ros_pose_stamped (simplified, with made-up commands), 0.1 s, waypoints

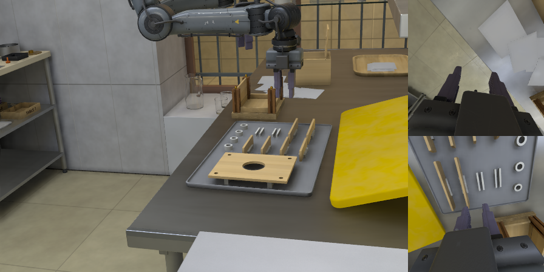R 488 -356 120, -1 1 -100, -95 33 1, 26. L 436 289 142, 0 0 -100, 38 -92 0, 56. Base. Camera 264 -1773 523, -1 94 -34, 100 -2 -7
right_pose: {position: {x: 0.4883, y: -0.3560, z: 0.1197}, orientation: {x: 0.580, y: -0.814, z: -0.006, w: 0.002}}
right_gripper: {position: 0.0258}
left_pose: {position: {x: 0.4360, y: 0.2891, z: 0.1418}, orientation: {x: -0.981, y: -0.195, z: -0.002, w: 0.002}}
left_gripper: {position: 0.0560}
base: {forward: 0.0000, left: 0.0000, turn_left: 0.000}

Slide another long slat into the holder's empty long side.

right_pose: {position: {x: 0.4977, y: -0.3861, z: 0.0897}, orientation: {x: 0.591, y: -0.806, z: -0.004, w: 0.004}}
left_pose: {position: {x: 0.4359, y: 0.2892, z: 0.1419}, orientation: {x: -0.981, y: -0.195, z: -0.002, w: 0.002}}
base: {forward: -0.0002, left: -0.0004, turn_left: 0.000}
